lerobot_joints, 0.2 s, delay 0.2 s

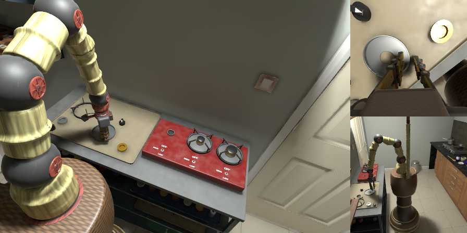R joints -10 13 48 103 -1 15 58, 448 73 41, 1 0 -100, -74 -68 0, 26. Torso joints 304. Base. Camera -166 -377 912, 72 11 -68, 28 -95 14
{"j1.pos": -10.0, "j2.pos": 12.5, "j3.pos": 48.4, "j4.pos": 103.1, "j5.pos": -0.8, "j6.pos": 15.5, "j7.pos": 58.2, "grip.pos": 20, "t1.pos": 304.3, "forward.pos": 0.0, "left.pos": 0.0, "turn_left.pos": 0.0}

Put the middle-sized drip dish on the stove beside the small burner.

{"j1.pos": -9.6, "j2.pos": 13.9, "j3.pos": 49.2, "j4.pos": 102.3, "j5.pos": 0.9, "j6.pos": 13.9, "j7.pos": 55.8, "grip.pos": 0, "t1.pos": 304.3, "forward.pos": 0.0, "left.pos": 0.0, "turn_left.pos": 0.0}
